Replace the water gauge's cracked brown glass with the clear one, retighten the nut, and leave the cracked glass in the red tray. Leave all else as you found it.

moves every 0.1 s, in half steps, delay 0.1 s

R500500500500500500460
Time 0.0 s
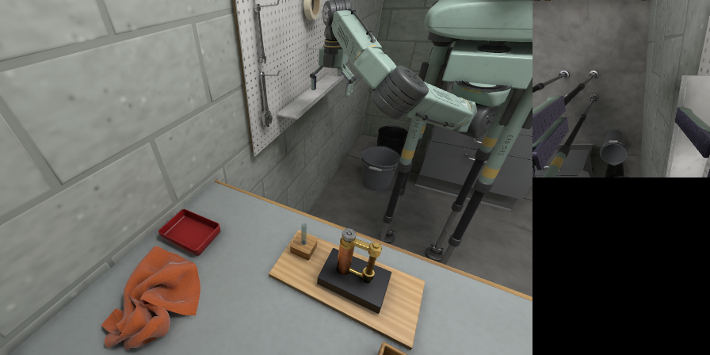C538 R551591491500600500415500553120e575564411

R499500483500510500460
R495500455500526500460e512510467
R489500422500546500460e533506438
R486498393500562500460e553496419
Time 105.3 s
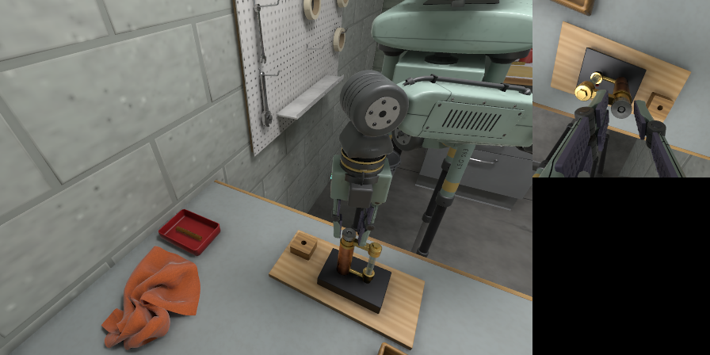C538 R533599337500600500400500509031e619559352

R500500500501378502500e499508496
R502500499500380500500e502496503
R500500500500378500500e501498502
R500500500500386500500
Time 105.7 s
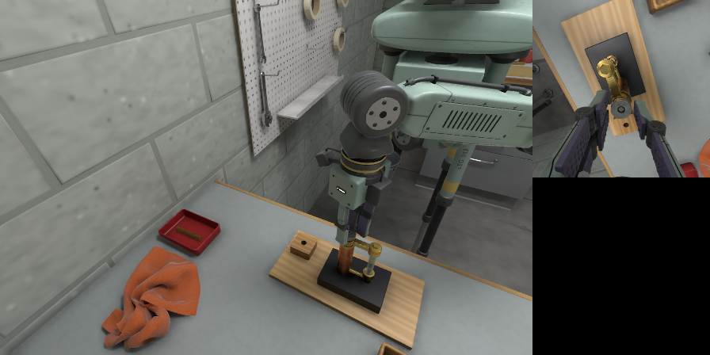C538 R533599336500600500428500430031e619560351

R500500500500424500500
hold
hold
R500500500500500500500
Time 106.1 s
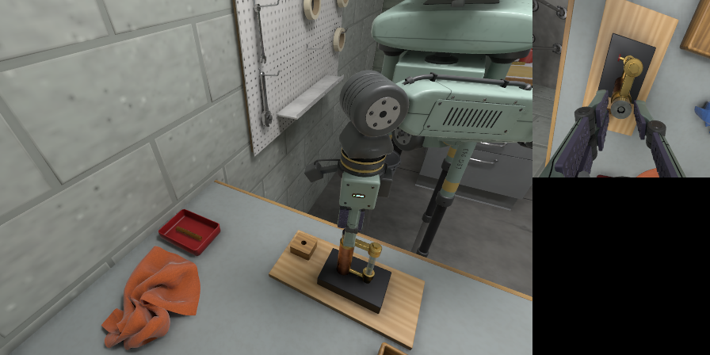C538 R533598337500600500475500403031e619558353

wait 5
R500502500
hold
hold
hold
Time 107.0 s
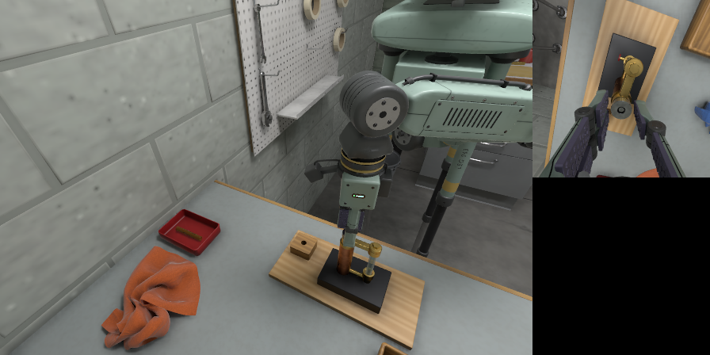C538 R533599337500600500475500403031e619558353

R500500500500500500487
hold
hold
hold
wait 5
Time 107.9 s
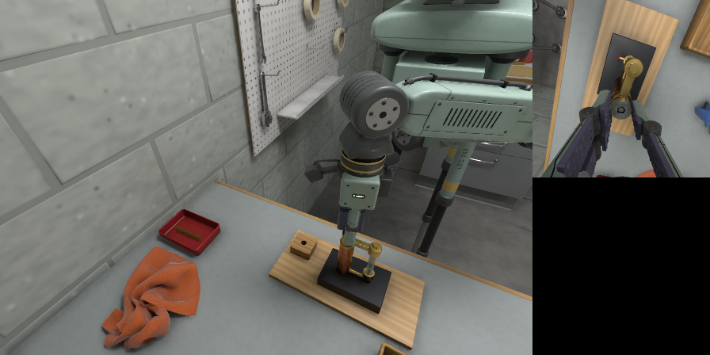C538 R533599337500600500475500403024e619558353

hold
R500500500500526500500
R498500501500572500500
R498500501500608500500e494538479
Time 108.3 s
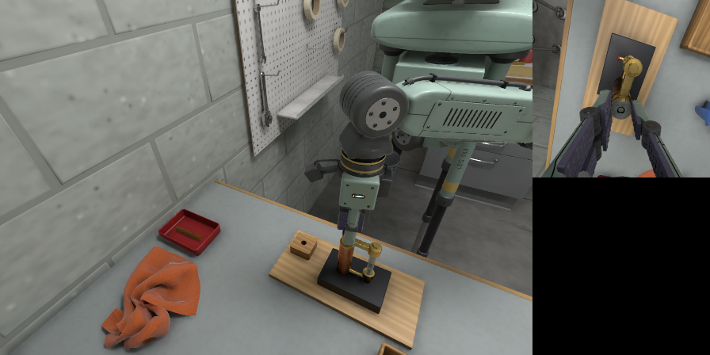C538 R533599336500600500474500403023e619558352

R500500500500620500500
R500500500500622500500e491538482
R500500500500624500500e490534485
R500500500500622500500e496510495
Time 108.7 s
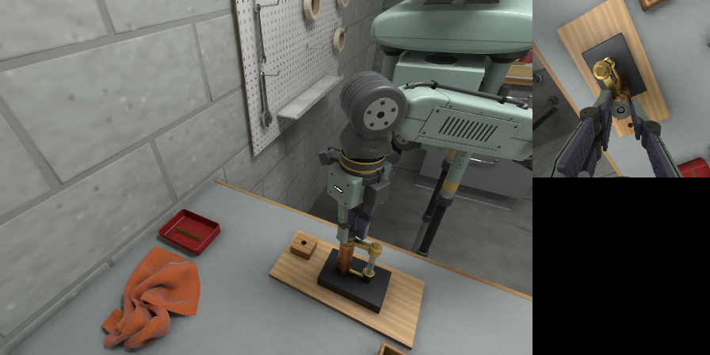C538 R533599336500600500410500456023e617566348

R500500500500622500500e498506497
R500500500500622500500e500498500
R500500500500626500500e498506497
R500500500500626500500e502494503
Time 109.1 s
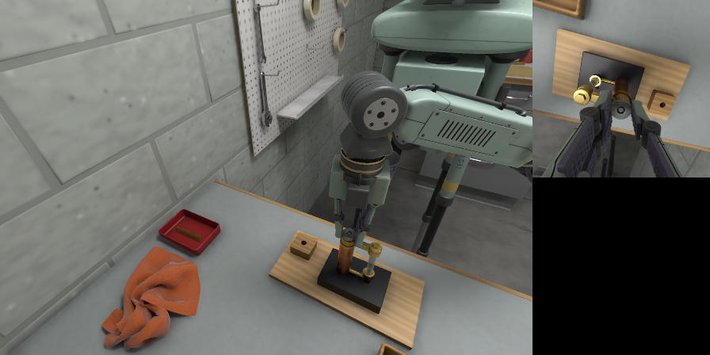C538 R532599337500600500408500540023e617569347

R500500500500624500500e497502500
R500500500500624500500e502494503
R500500500500622500500e499502498
R500500500500622500500e499502498
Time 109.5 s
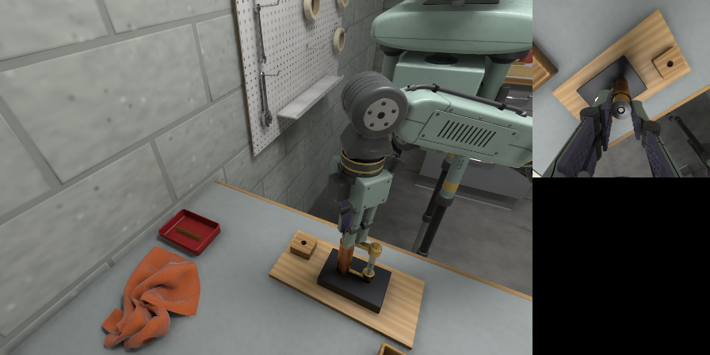C538 R533599337500600500472500596023e617569347

R499500498500624500500e499502498
R499500498500624500500e501496502
R499500498500624500500e501498502
R499500498498624501500e501498502
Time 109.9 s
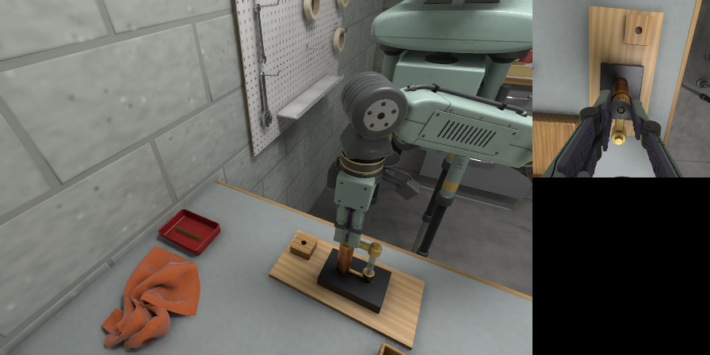C538 R533599337500600500555500583023e617569347

R499500498498622501500e500500500
R499500498498622501500e498506497
R499500498500622500500e500500500
R499500498500624500500e500502500
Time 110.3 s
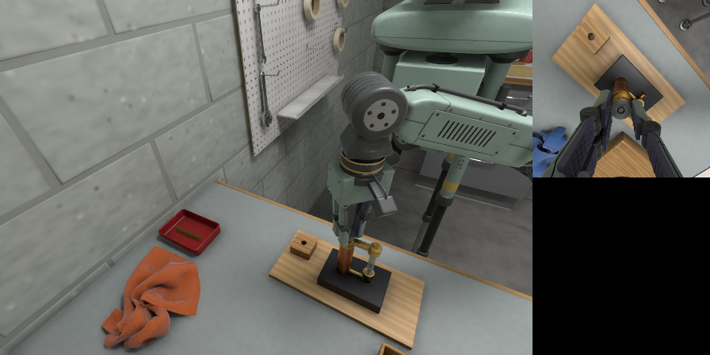C538 R533599337500600500599500512023e617569347

R499500498498624501500e501496502
R499500498498624501500e498508497
R497500500498624501500e493522491
R497500500500596500500
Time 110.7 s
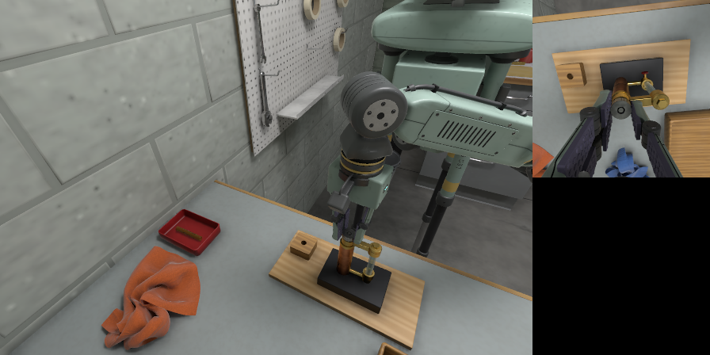C538 R533599337500600500572500431023e617569347

R498500501500552500500
hold
hold
R500500500500496500510
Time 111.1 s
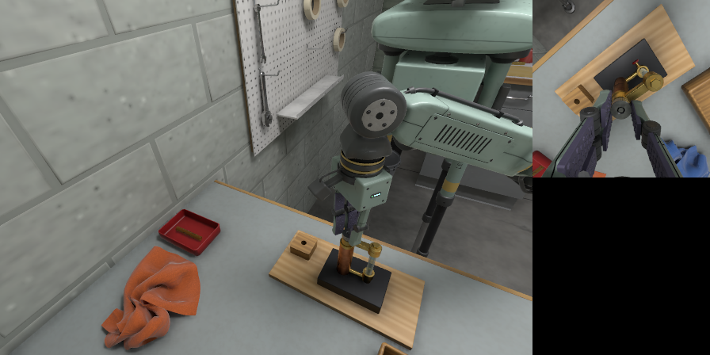C538 R533599337500600500536500407023e615573345

R500500500500484500508
R500500500501446502500e508482507
R500500500501408502500
R500500500500384500500e512462516
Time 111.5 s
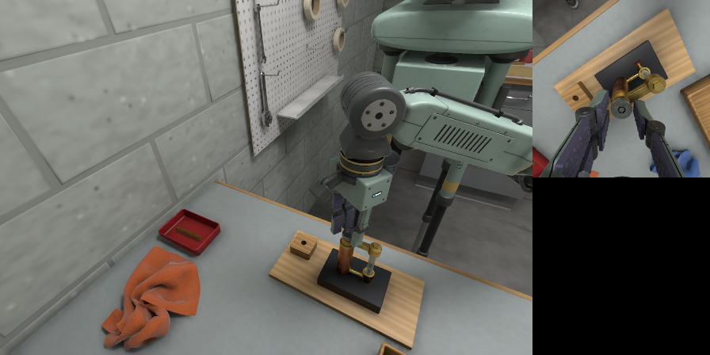C538 R532599337500600500550500413031e616572346

R498500501500380500500
R500500500500380500500e512458521
R502500499500380500500
R502500499500380500500
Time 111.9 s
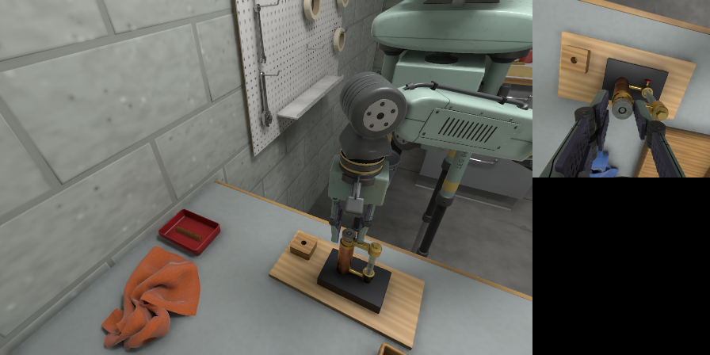C538 R532599337500600500597500477031e618564349

R500500500500380500500e503484508
R500500500500382500500e501494502
R500500500500380500500e500498500
R500500500500382500500e500506497
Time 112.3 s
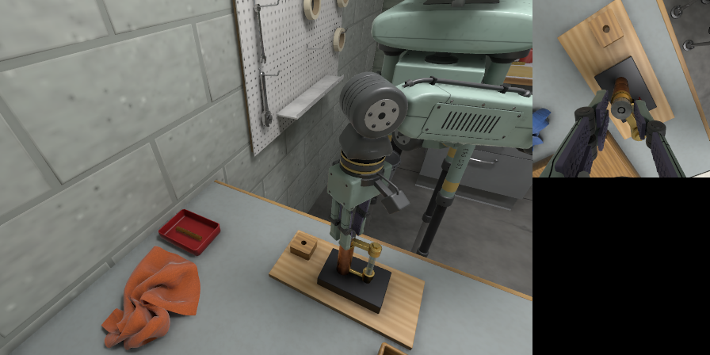C538 R533599337500600500581500558031e619560351

R500500500500380500500
R500500500500382500500e500502500
R500500500500380500500
R500500500501380502500e499504498
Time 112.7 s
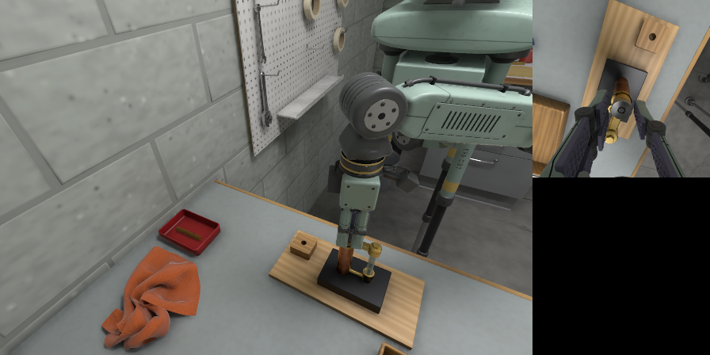C538 R533599336500600500512500599031e619560351

R500500500500388500500
R500500500500426500500
R500500500500470500500
hold
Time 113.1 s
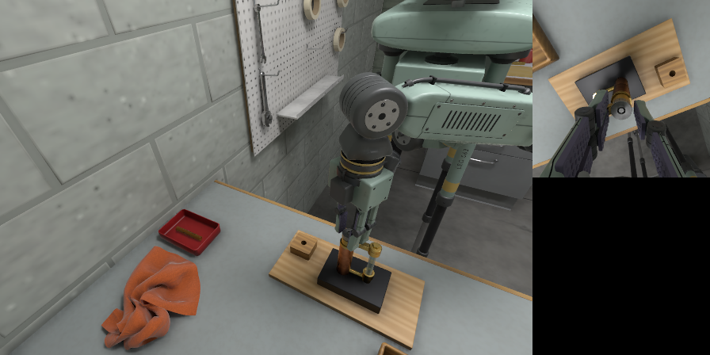C538 R533599337500600500442500582031e619559352

hold
R500500500500500500469
hold
hold
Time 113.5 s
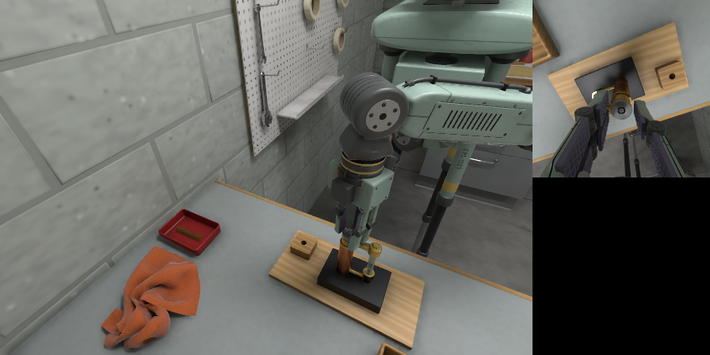C538 R533599336500600500441500580031e619559352

hold
hold
hold
hold
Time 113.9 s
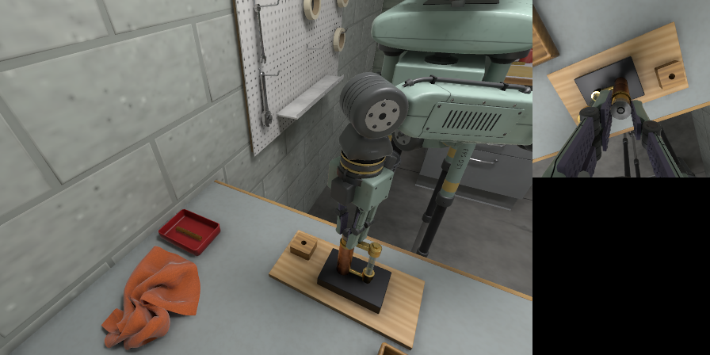C538 R532599337500600500440500580023e619559352

hold
R500500500500508500500
R500500500500544500500
R500500500500582500500
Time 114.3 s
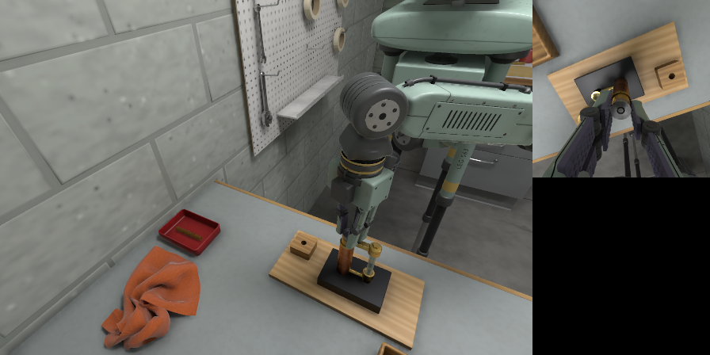C538 R532599337500600500442500581023e619559352

R500500500500604500500e491538479
R499500498500608500500
R499500498500608500500e490532485
R499500498500608500500e493522491
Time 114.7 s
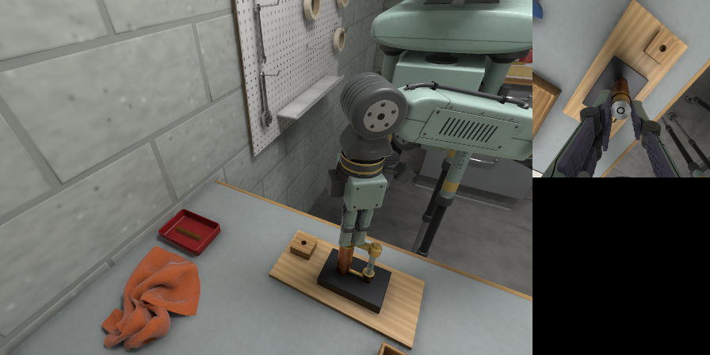C538 R533599337500600500503500600023e618566348

R499500498500608500500e500502500
R499500498500610500500e499504498
R499500498500610500500e502494503
R499500498500608500500e500500500
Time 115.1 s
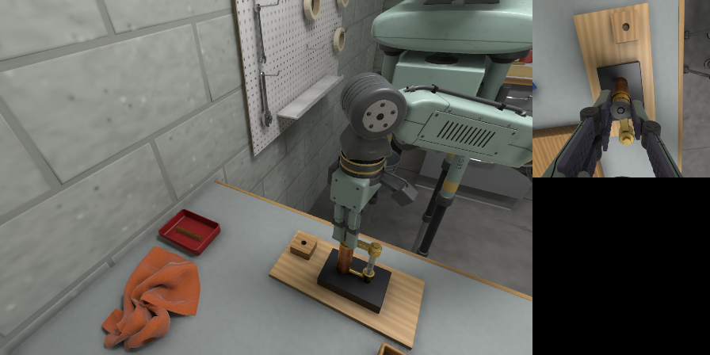C538 R533599337500600500572500569023e617569347

R499500498500610500500e501496502
R497500500500608500500e500500500
R497500500500608500500e500502500
R497500500500608500500e501496502
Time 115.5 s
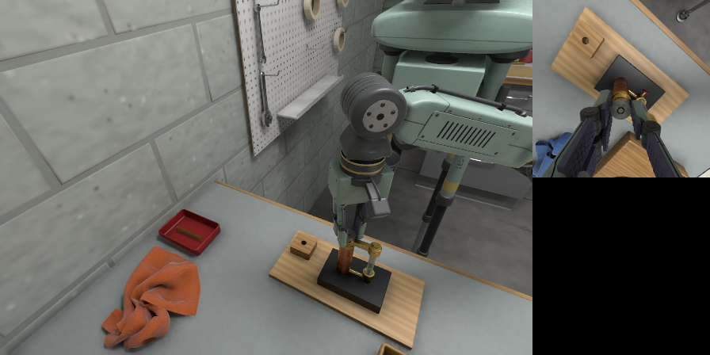C538 R533599337500600500600500501023e617569347

R497500500500598500500e500500500
R497500500500584500500
R498500501500566500500e498508497
R498500501500550500500e505486506
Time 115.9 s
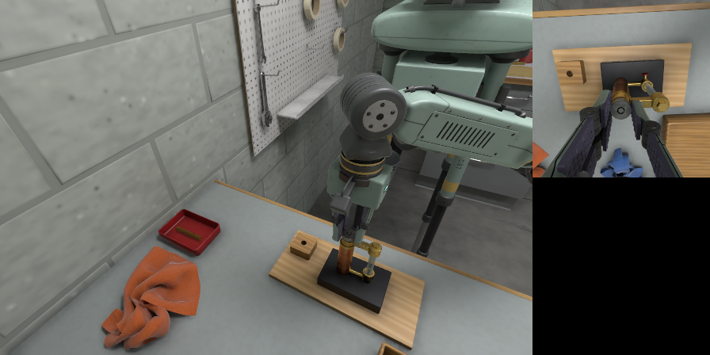C538 R533599336500600500578500438023e616570347

R498500501501530502500
hold
hold
hold
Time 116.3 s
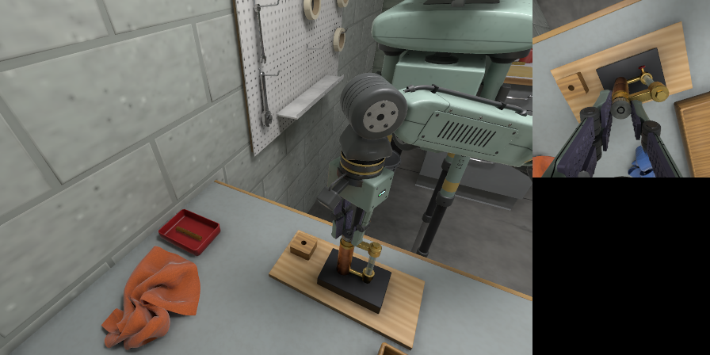C538 R533599336500600500562500422023e617568347

R498498501500502500511
hold
hold
hold
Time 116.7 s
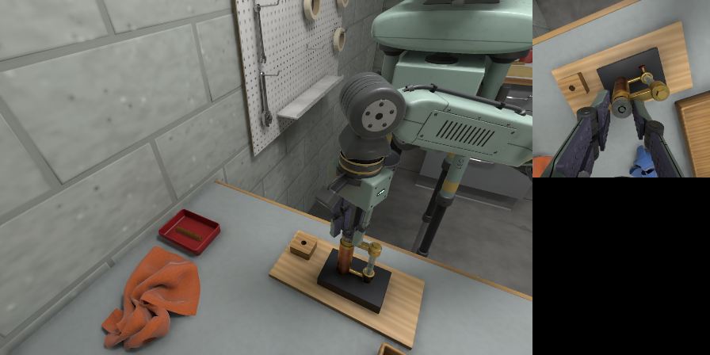C538 R532599337500600500562500421032e617568347

hold
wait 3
R502472499e499480508
R502444503e493466513
R508432514e497464515
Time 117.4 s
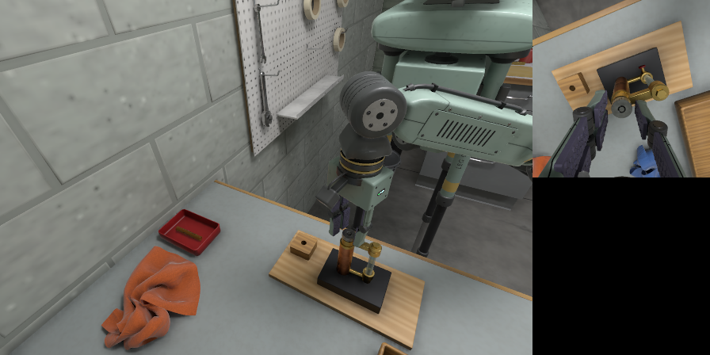C538 R532598336500600500562500421034e617567348

R515438529e507470515
R531452552e527474517
R545464572e542480518
R544478568e541488516
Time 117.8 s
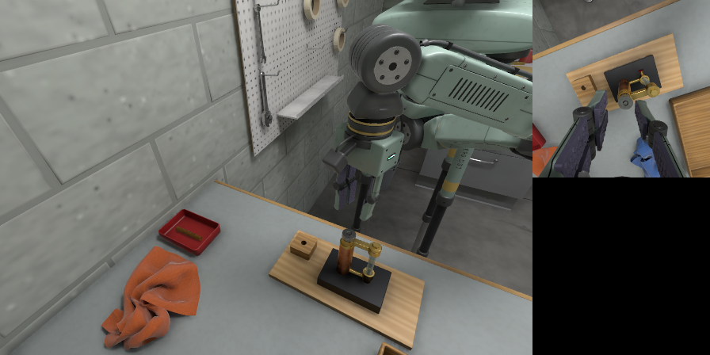C538 R536585342500600500562500421034e618560351

R534484555e533492512
R519494531
hold
hold
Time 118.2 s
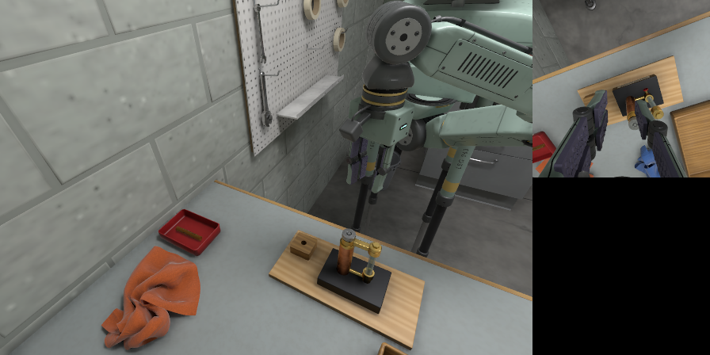C538 R543581353500600499562500421034e625558354

hold
hold
hold
hold
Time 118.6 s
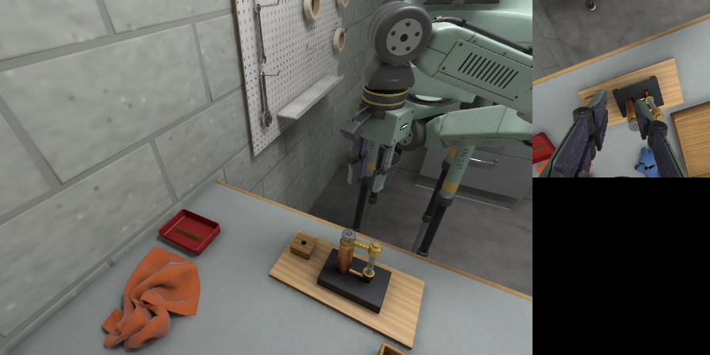C538 R543581354500600500562500421034e625558354

hold
hold
hold
hold
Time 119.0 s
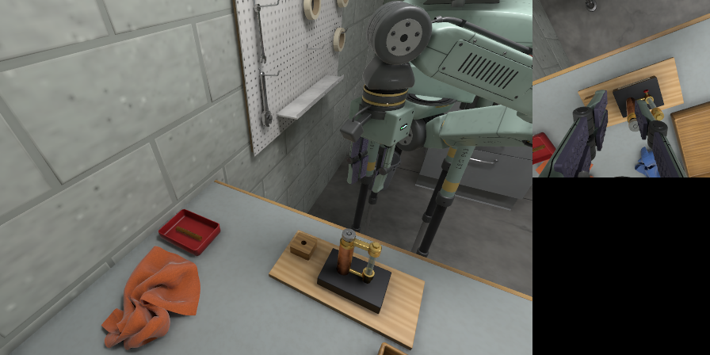C538 R543581354500600500562500421034e625558353

hold
hold
hold
hold
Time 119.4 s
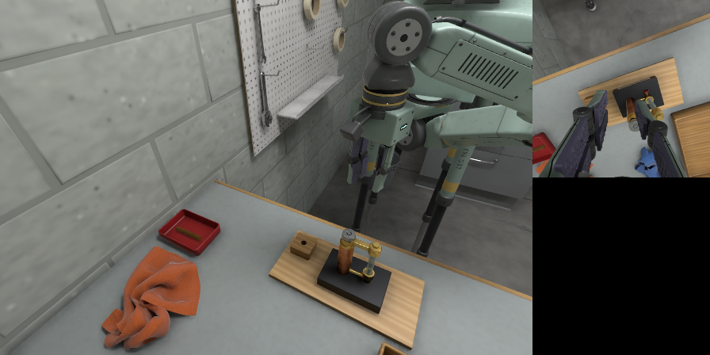C538 R543581354500600500562500421034e625558353

done
